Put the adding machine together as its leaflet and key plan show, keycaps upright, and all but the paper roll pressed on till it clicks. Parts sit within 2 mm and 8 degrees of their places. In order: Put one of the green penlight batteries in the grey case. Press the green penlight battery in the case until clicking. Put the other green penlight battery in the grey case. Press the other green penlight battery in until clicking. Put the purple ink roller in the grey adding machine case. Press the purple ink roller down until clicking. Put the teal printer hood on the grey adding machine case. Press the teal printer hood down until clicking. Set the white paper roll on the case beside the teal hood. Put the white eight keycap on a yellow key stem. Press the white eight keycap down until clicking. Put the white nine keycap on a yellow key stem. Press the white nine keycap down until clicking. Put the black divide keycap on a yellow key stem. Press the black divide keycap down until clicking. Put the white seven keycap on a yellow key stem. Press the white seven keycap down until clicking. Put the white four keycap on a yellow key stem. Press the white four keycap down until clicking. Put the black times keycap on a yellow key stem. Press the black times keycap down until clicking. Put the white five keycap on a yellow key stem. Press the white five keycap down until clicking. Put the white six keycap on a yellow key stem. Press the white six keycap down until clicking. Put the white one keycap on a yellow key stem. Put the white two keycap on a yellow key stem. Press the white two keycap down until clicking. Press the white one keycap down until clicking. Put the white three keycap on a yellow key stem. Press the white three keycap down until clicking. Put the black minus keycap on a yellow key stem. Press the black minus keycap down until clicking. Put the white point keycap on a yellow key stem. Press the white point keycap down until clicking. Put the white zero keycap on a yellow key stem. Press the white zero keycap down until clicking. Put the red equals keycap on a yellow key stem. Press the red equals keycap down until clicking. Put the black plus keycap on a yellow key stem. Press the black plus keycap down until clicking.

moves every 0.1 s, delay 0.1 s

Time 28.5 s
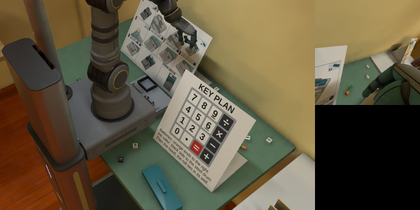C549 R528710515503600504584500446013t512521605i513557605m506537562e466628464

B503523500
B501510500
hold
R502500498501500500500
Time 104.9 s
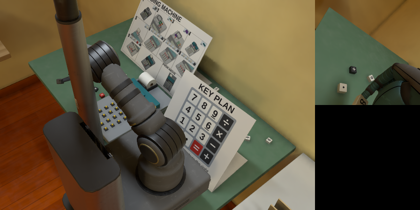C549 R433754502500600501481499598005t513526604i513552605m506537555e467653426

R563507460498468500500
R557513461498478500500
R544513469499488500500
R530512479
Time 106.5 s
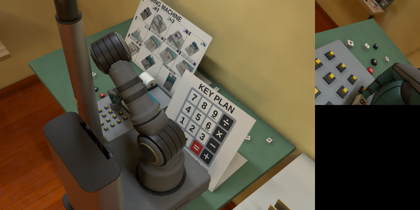C549 R463762483501600501438500579006t513526604i513552605m506538553e473648425

hold
hold
Rt500507498i501493498
Rt500503499i500498499
Rt500499500i500501500
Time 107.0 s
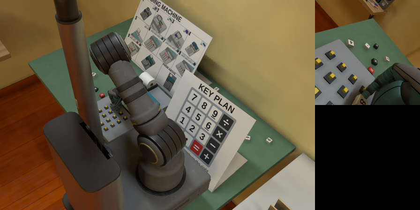C549 R463763483501600501438500579006t513526604i513552605m506538553e473648425

Rt500499500i500501500
Rt500498500i500502500
Rt500498500
hold
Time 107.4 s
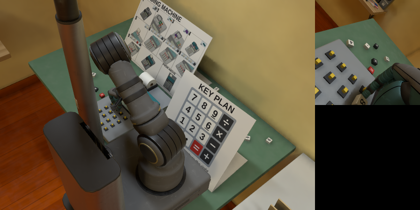C549 R463763483501600501438500579009t513524604i513554605m506538553e473648425

Rm500500502
Rt500499500i500501500m500499505
R501498499t500499500m500498506
R501497499i500501500m500498504
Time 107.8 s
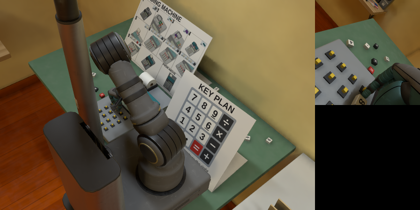C549 R463763483501600501438500579011t513523604i513556605m506537556e473648425

R501492500t500499500m500499503
R501487501499500501500i500501500
R501487501m500500502
R501491502t500502500i500499500m500501503
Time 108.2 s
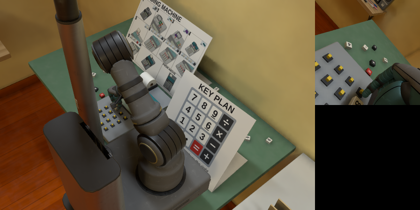C549 R463760483500600500438500579011t513522604i513557605m506535560e475646424

Rt500504500i500497500
R501500501
R501502500t500504500i500497500
Rt500503500i500497500
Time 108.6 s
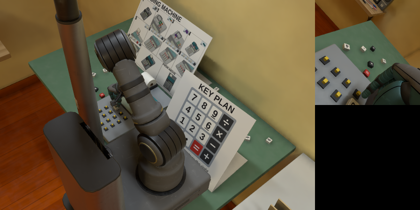C549 R463759483500600500439500579007t513525604i513555605m506536562e477645424

R501502500t500503500i500497500e496503500
R501502500t500503500i500497500e496503500
R501504500t500503500i500496500e496504501
R501505500t500503500e496505503
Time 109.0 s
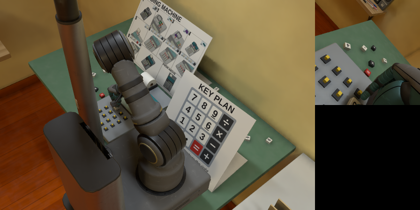C549 R463760483500600500438500579002t513529604i513551605m506536562e476646424

R501509499t500503500i501496500e494508505
R501512499t500503500i501496500e492510506
R501511499t500499500i500496500e493509505
Rt501504499i500498499e494508504
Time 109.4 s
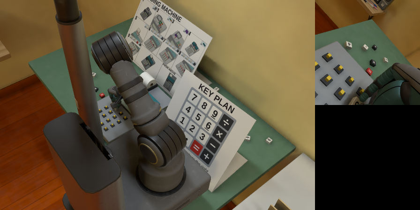C549 R463762483500600500439500579000t512530605i514549606m506536562e474647425

R502509500t501508498i501493497m500500498
Rt501509498i501493497m500500497
Rt501510497i501492497
hold
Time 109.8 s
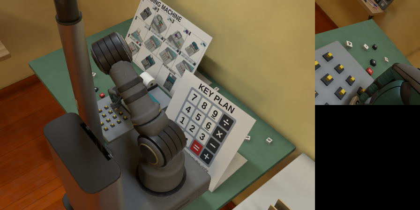C549 R463762483500600500439500579000t512530604i514547605m506536560e474648425

Rt501505498i501497499
Rt501497500i500505500m500500501
Rt500491501i499511501m499500502
Rt500490501i499512501
Rt500488501i499513501m500500502
Rt500487501i499505500
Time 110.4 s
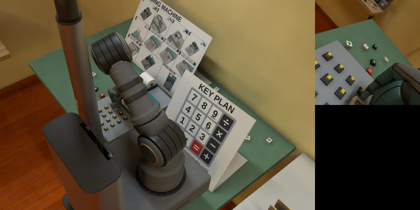C549 R463762483500600500439500579004t513529603i513554605m505536561e474648425

Rt500486502i500501500
Rt500485503
R502506498t500485503
R502504498t501484503i500499500
R503498498t501483503
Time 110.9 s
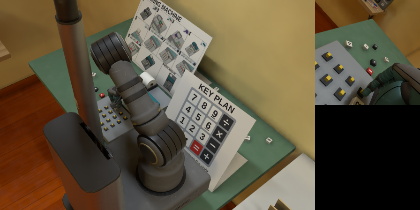C549 R463762484500600500439500579009t513526602i513559605m506536562e474648426

R503491498t501482503
R502489499t500489502
R501490499t500505500
Rt500510499
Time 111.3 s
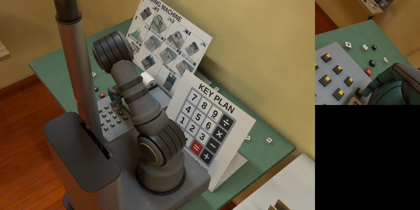C549 R463760483500600500438500579025t513510605i513558605m506536562e475646424

R501498500
hold
Rt500503500i500498500
Rt500504500i500496500
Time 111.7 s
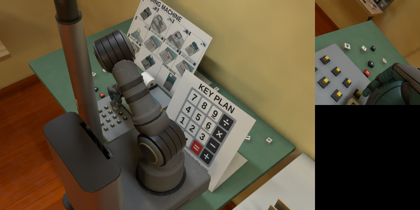C549 R463759483500600500438500579015t513519604i513558605m506536562e476645424

hold
Rt500505500i500496500
Rt499504500i500496500
Rt499504500i500496500
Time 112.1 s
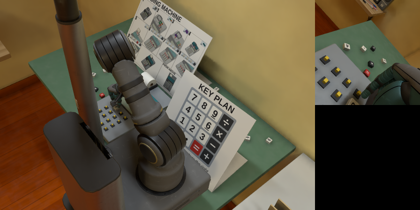C549 R463759483500600500438500579009t513524605i513554605m506536562e476645424

Rt499504500i500496500
Rt500505500i500495500
Rt500505500i500495500
Rt500505500i500495500
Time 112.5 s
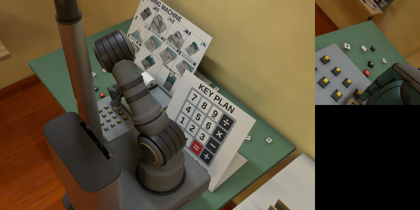C549 R463759483500600500438500579001t513529605i513549605m506536562e476645424

Rt500505500i501495500
Rt500505500i501495500
Rt500505500
R501502500t501505498i501495498m500500499
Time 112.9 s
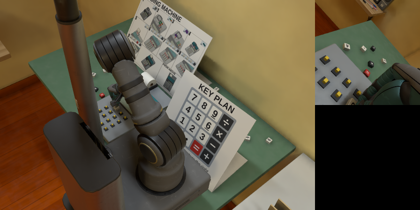C549 R463759483500600500438500579000t513534605i514544606m506536562e476645424

R501504500t501509497i502490497m500500498
R501505499t500505498i500495498m500500497
R501505499
R501508499t500506498i500496498m500500498
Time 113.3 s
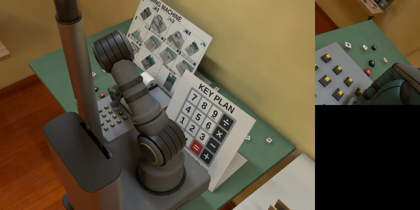C549 R463760483500600500438500579000t512534605i515542605m506536560e475646425

R501511500m500500498
R502512500t501507498i501494498
Rt502511496i502490496m500500498
Rt502512496i502488496m500500497
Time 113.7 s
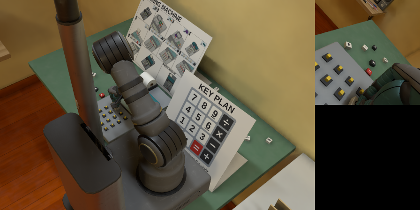C549 R463761483500600501438499579000t512534604i514543605m506536558e475647425

Rt502513496
Ri501488495m500500497
R501509500t501512496
R502497501t501505498i501495498m500500501
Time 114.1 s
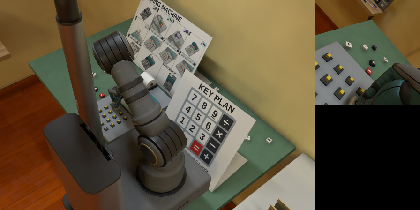C549 R463761483500600500438500579000t512535605i514542605m506536555e475647425

R504481503t501493500i500507500m500500505e511487490
R512461509t500485500i498517501m500501506e525475484
R521445513t500485500i498516500m500500505e536469479
R535442519500501500500t500489500m500500504e538472480
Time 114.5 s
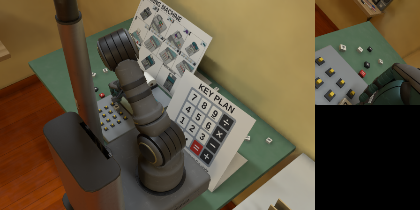C549 R465753485500600500438500579004t513527605i513552606m506537559e479643423

R546445522500502500500
R556453522
R563460519
R568469514499501500500
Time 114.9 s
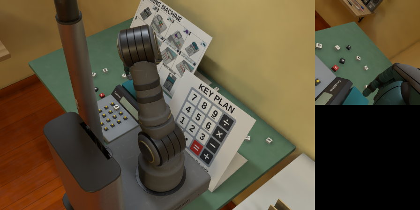C549 R481734493500600500440500580015t513520604i512559605m506536562e491635416

R572475510
R575483504
R576489499
R576495494
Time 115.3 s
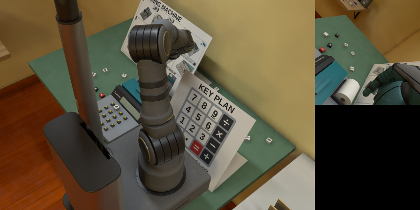C549 R507725496500600500440500580016t513519604i512559605m506536562e498634417

R576500489e515511522
R575505484
R574510480500499499500
R572514477500498499500
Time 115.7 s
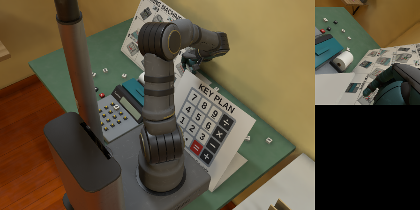C549 R534725492500600499440500580016t513519604i512559605m506536562e504637425

R571517474
R568520471500498500500
R566522468
R564525466500498500500
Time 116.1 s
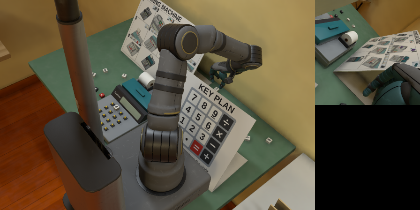C549 R560732482500600499438500579016t513519604i512559605m506536562e516644433

R563527464500498500500
R561529463500498500500
R559531462500498500500
R557533461501498499500
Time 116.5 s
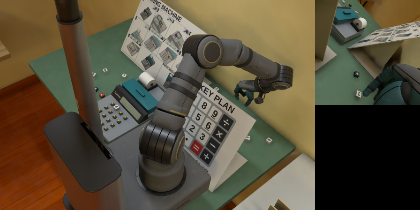C549 R582742469499600499436500577016t513519604i512559605m506536562e533656437

R554535461501498499500
R550535464500498499500
R543533469500498499500
R531526479500498499500
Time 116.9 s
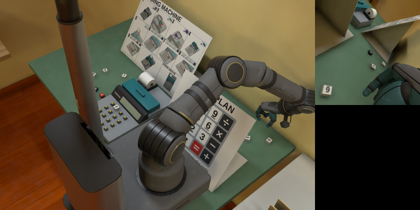C549 R601754456500600499434500575016t513519604i512559605m506536562e550670433

R519518488
R509509495
hold
hold
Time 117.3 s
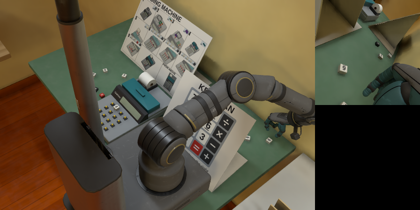C549 R608761451500600500433500574016t513519604i512559605m506536562e558680429

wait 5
R499500500
hold
hold
hold
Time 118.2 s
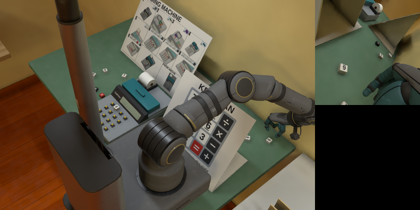C549 R608761451500600500433501574016t513519604i512559605m506536562e558680429

R500511499
R500521498
R500526498500500501500
R500522499
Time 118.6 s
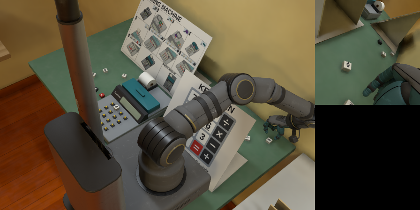C549 R608765451500600500433501574016t513519604i512559605m506536562e558682429

R500515499
R500509499t500503500i500497500
R500504500t500505500i500495500
R500503500t500505500i500495500
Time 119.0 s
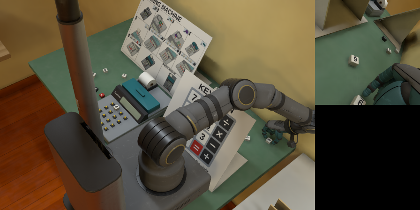C549 R608771451499600500433500574014t513520604i512558605m506536562e560686428

Rt500505500i501494500
Rt500504500i501494500
Rt500504500i501494500
Rt500502499i500497499
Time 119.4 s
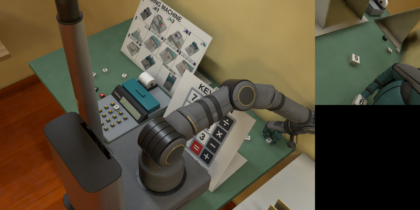C549 R608771451500600500433500574007t513525605i513553606m506536562e560687428

Rt501506498i501494498m500500498
Rt501511496i501490496m500500497
hold
R500499500t501511497i502489497m500500497
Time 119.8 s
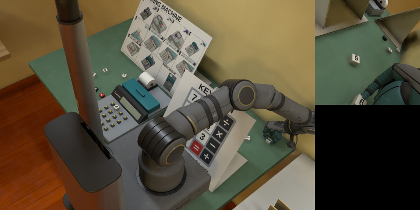C549 R608771451500600500433500574006t513526604i513552605m506537560e560687428

R498494501500501500500m500500497
R494487505500503500500
R480475515500507500500i501489496m500500497
R466464526500510500500e465454525
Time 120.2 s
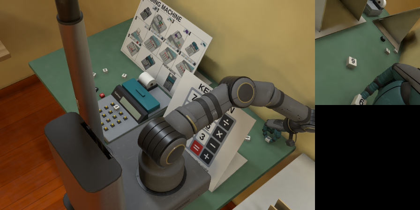C549 R607769452500600500435500576006t513526604i514552606m506537557e559685429

R452458534500511500500
R446458538500509500500m500500498
R442461539500506501500
R440463539500502501500
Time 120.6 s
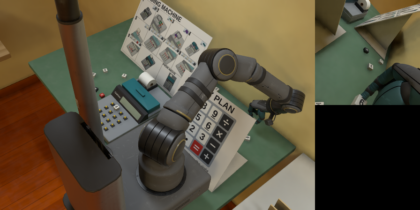C549 R590754464501600500445500583006t513526604i513551605m506537555e544667437

R439465539500497501500m500501498
R438467538500493501500
R437469537500488501500
R435471535500483501500
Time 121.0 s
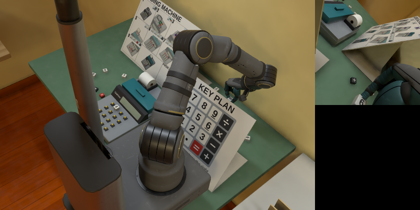C549 R567742478500600500441500581006t513526604i513551605m506538553e526652438

R433474533500477500500e467487497
R431477531500471500500
R429481528500465501500
R427485524500459501500
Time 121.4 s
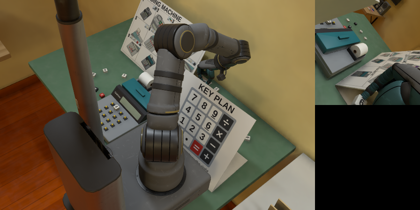C549 R543733491501600500420501560006t513526604i513551605m506538553e514646436

R425492518500454501500
R424498512500450500500
R425507503500448501500
R427515495500448501500
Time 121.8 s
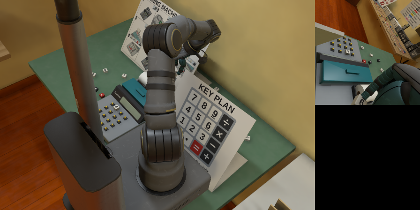C549 R515730497501600500400501506006t513526604i513551605m506538553e506648439

R430524485500452501500
R433531478500459500500
R437537471500468500500
R442540467500477500500
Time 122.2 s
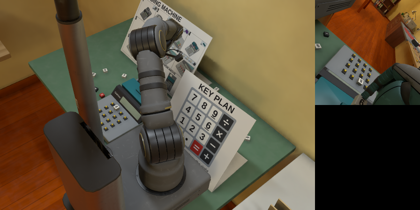C549 R490740492500600500413500450006t513526604i513551605m506538553e496653442

R449541465500487501500
R457539466
R469530473500500500500
R480520482500502500500
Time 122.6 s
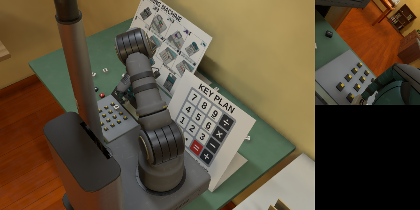C549 R471754480500600500422500437006t513526604i513551605m506538553e487656441

R490510491
R497504496
hold
hold
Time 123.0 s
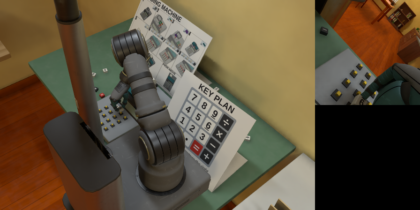C549 R467758477500600500421500438006t513526604i513551605m506538553e484656440

hold
hold
hold
R502499500
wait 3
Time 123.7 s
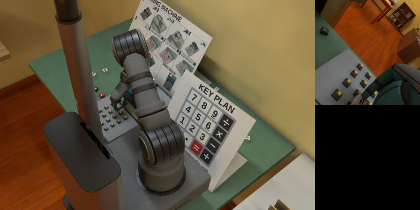C549 R468758477500600500421500438006t513526604i513551605m506538553e484656440

R500503499e496504501
R499507499500501500500
R499509499
R501508500
R501506500
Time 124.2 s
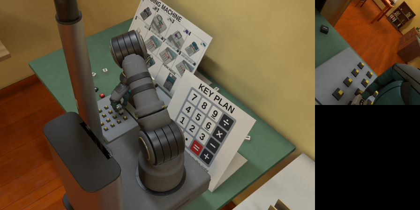C549 R467760477500600500421500439006t513526604i513551605m506538553e483658441

hold
hold
hold
R501500499t500508498i501492498
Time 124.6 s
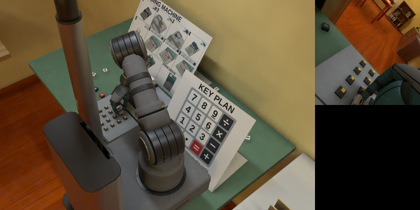C549 R467762477500600500421500439006t513526604i513551605m506538553e483659441

Rt500503499i500497499
R501500500t500499500i500501500
Rt500499500i500501500
Rt500498500i500502500
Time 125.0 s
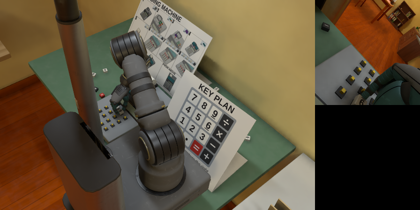C549 R467762477500600500421500439008t513525604i513552605m506538553e483659441

Rt500498500i500502500
Rt500497500i500503500
Rt500498500i500503500m500500502
Rt500499500m500500505
